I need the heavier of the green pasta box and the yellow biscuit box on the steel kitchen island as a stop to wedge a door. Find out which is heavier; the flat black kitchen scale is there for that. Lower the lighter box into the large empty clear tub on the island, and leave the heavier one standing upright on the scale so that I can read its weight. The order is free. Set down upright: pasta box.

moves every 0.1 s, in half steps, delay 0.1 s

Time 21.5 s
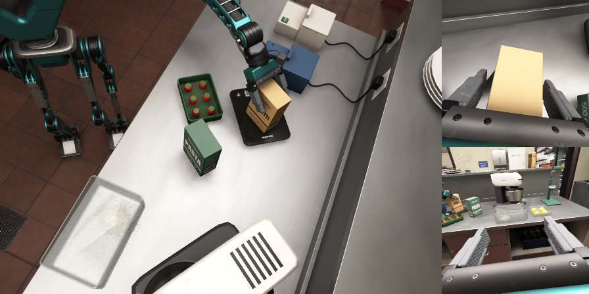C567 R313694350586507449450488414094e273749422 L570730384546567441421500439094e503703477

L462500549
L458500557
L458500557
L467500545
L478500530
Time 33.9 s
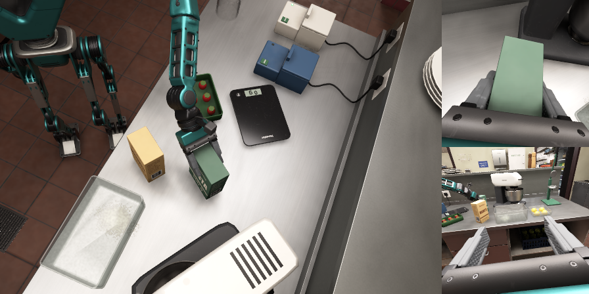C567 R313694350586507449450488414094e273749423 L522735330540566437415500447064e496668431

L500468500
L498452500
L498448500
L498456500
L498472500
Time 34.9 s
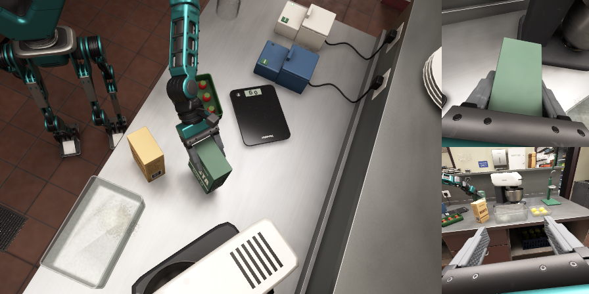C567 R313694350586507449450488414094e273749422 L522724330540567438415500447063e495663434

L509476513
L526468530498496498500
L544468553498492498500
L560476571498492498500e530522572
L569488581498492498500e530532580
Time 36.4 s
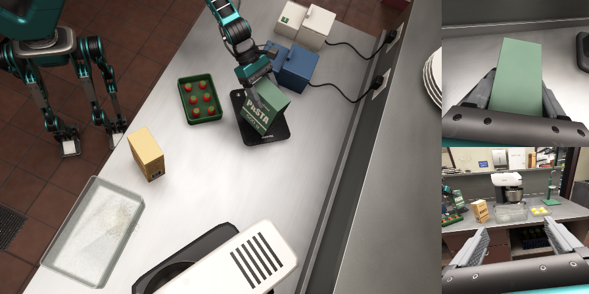C567 R313694350586507449450488414094e273749422 L565721381552564444427500432063e504700477

L513532517498498498500
L505522508
L500512502
L498502500500500500500
hold
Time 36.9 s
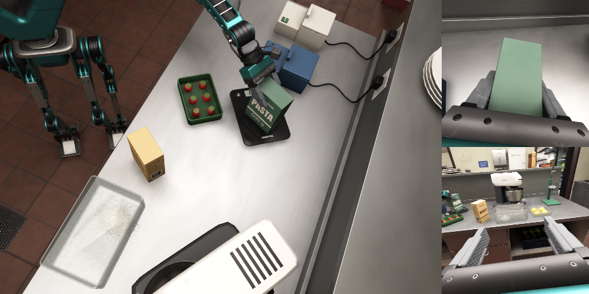C567 R313694350586507449450488414094e273749423 L569730386554563444428500431063e502707479

hold
L500500500500500500517
hold
hold
hold
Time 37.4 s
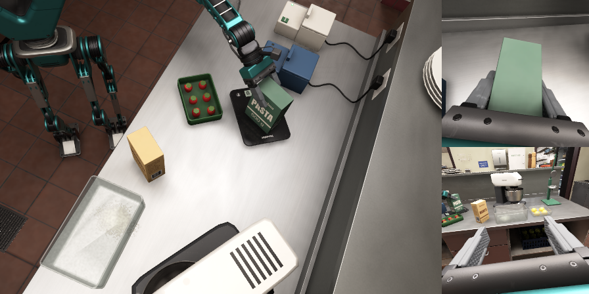C567 R313694350586507449450488414094e273749423 L569730386554563444428500431064e502707479

hold
hold
L498500502500500500514
L491498509
L481492520
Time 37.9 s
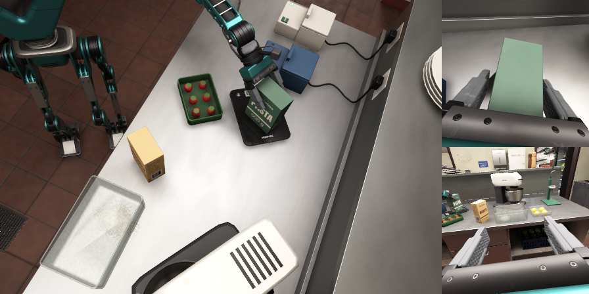C567 R313694350586507449450488414094e273749423 L569729386554563444428500431089e502707479

L466484533
L455478546
L450476552
L452478552
L465484539
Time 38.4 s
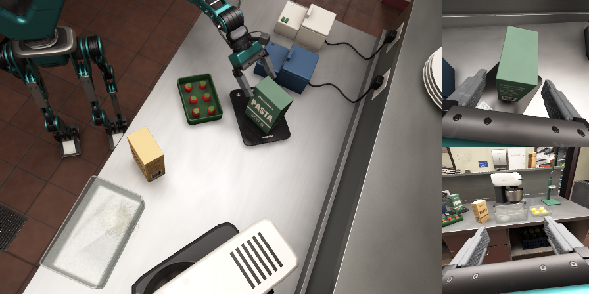C567 R313694351586507449450488414094e273749423 L560725396554563444428500431094e496719486

L476488524
L487494511
hold
hold
hold
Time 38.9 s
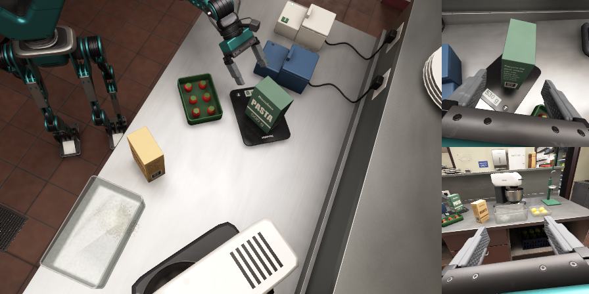C567 R313694351586507449450488414094e273749423 L554722403554563444428500431094e493724489

L500500500
L498500498
L487500493498500498500
L471500482494502494500
L447498468489504489500
L430496455485504487500
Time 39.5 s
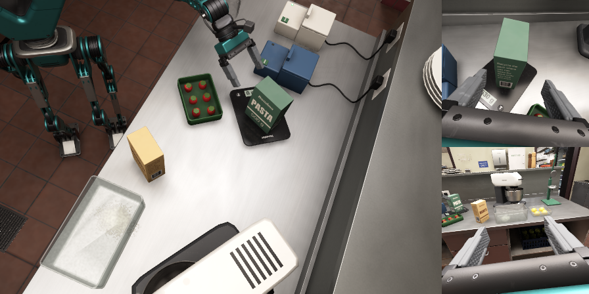C567 R313694351586507449450488414094e273749423 L549722400555560442427500431094e492725490

L420496446485504487500
L415496441487506489500e498510494
L415494441489506491500e509498485
L413494441491506493500e516492477
L413492441494508494500e523484466
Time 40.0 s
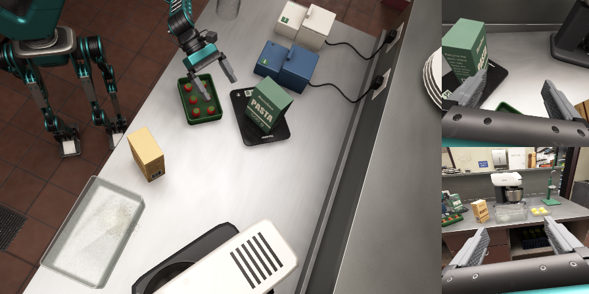C567 R313694351586507449450488414094e273749423 L526721384558546433424500435094e490729488

L415490441496508498500e533470455
L417490444500506500500
L422490448502506502500
L430492455502506504500e525462436
L439494461504504504500e506504427
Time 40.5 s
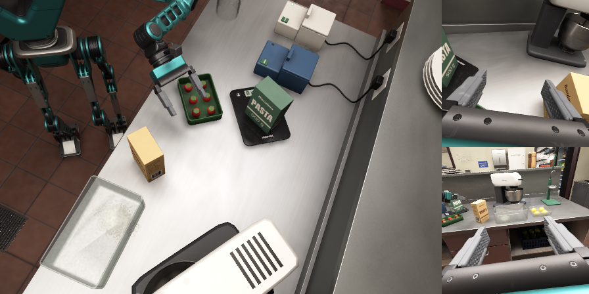C567 R313694350586507449450488414094e273749422 L504718369555544429421500439094e499719474

L439496461506504506500e491532414
L428496452509506507500e478542395
L418494446513508509500e471530382
L413496445515508511500e475500386
L418502448517506511500e482476399
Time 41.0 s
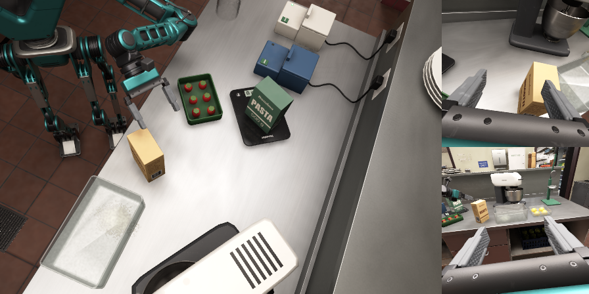C567 R313694350586507449450488414094e273749423 L484716356549553431418500443094e496725448

L437506461515504509500e488470427
L458508475511504507500e493476456
L477506488e496488480
hold
hold
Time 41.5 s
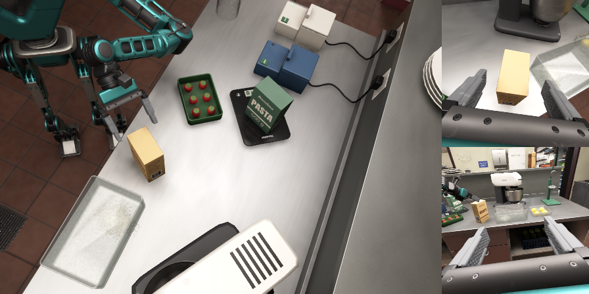C567 R313694350586507449450488414094e273749423 L472718348543563435417501445094e493719430

hold
hold
L505512492e506492506
L513528483500498500500e509488507
L522546472500496502500e505498508
L527558464500498500482e497516508
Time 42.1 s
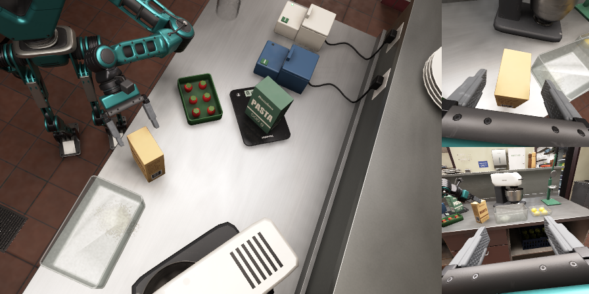C567 R313694351586507449450488414094e273749423 L474722346544563435417500444094e494718431

L524554468e494518506
L516542477500500500500
L511526483
L507518489
L504510496
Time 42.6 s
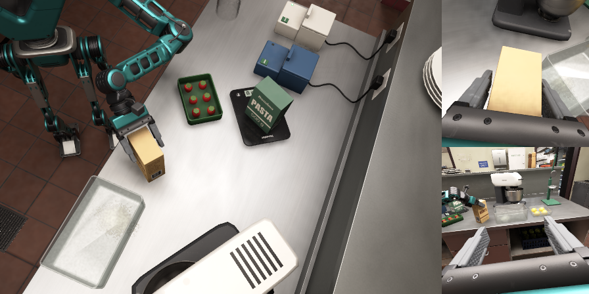C567 R313694350586507449450488414094e273749422 L479734338544563436417500444076e493721433

hold
hold
L500500500500500500484
hold
hold
hold
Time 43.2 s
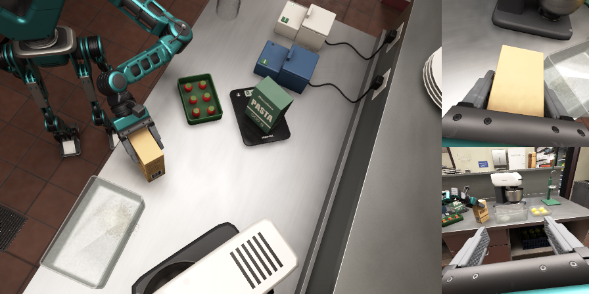C567 R313694350586507449450488414094e273749423 L479735338544563436417500444065e493721433

hold
hold
L500494500
L500484500
L500468498
L498456500
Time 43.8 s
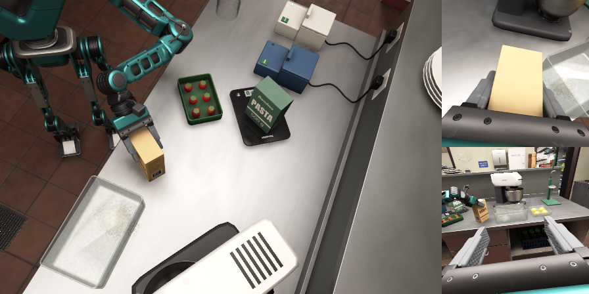C567 R313694350586507449450488414094e273749423 L479732338544563436417500444063e493721432

L498452500
L500462500
L500476500
hold
hold
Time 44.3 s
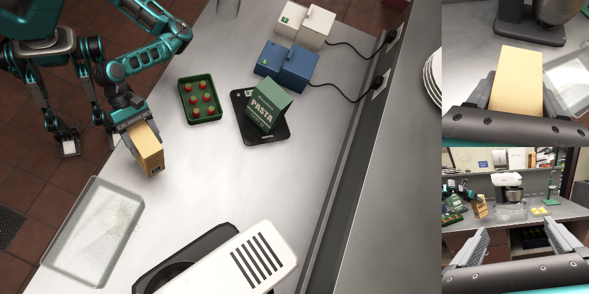C567 R313694350586507449450488414094e273749423 L479723338544563436417500444063e493718429

L500498500
hold
L498490496500502500500
L491474491500504500500
L484450481500510500500
L478426472500516500500
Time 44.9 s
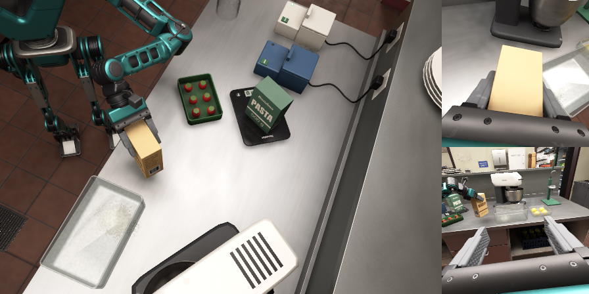C567 R313694350586507449450488414094e273749422 L478719337542563435416500446063e493717428

L468416456498520500500
L459424439498524500500
L452444422500526500500
L447466410500526500500
L442488404498526500500
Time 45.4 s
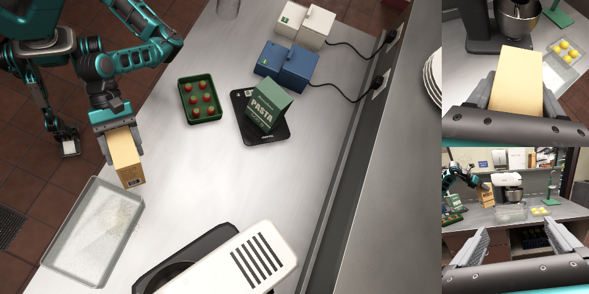C567 R313694350586507449450488414094e273749423 L468701320527563428406500465063e486708414

L442504402498526500500
L444516404498526498500
L445528408498526498500
L449548418500524500500
L458568431500522500500
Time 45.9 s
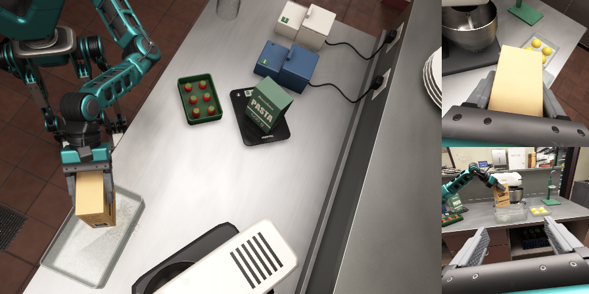C567 R313694350586507449450488414094e273749423 L452705294509563423401500489063e471704399

L472586452498518500500
L486596473498510500500
L493590487500504500500
L496572496500502500500
L498548500
